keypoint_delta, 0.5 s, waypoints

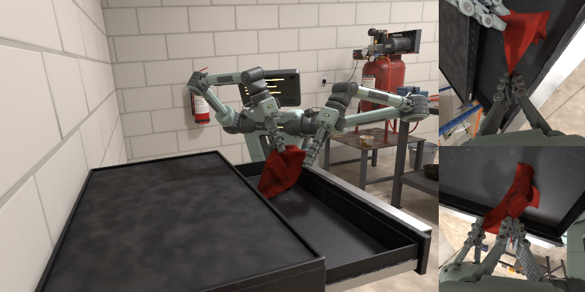R 178 278 904, 31 94 -14, -24 22 95, 2. L 256 303 831, -51 81 -28, 48 54 69, 1. Camera 1291, -2 28 96, 100 7 0

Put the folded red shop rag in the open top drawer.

R535584410486483446489489435 L520526386508494467505496483
